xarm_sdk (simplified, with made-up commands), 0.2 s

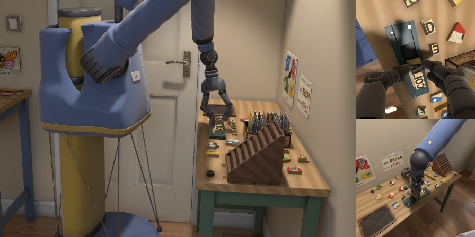R 523 -11 879, 22 -8 -97, 97 -10 22, 31, tips 0 -23 177, 15 23 180, -15 38 178. Base. Camera 824 -1874 1414, -24 93 -28, 97 26 3
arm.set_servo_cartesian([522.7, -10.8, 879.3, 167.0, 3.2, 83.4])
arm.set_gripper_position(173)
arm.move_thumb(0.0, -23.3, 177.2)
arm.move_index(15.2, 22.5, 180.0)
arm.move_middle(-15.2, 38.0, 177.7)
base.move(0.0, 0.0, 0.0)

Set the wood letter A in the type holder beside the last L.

arm.set_servo_cartesian([522.1, -10.8, 870.0, 167.1, 3.1, 83.4])
arm.set_gripper_position(90)
arm.move_thumb(0.0, -18.9, 175.8)
arm.move_index(15.2, 16.3, 178.3)
arm.move_middle(-15.2, 38.1, 177.7)
base.move(0.0, -0.1, 0.0)
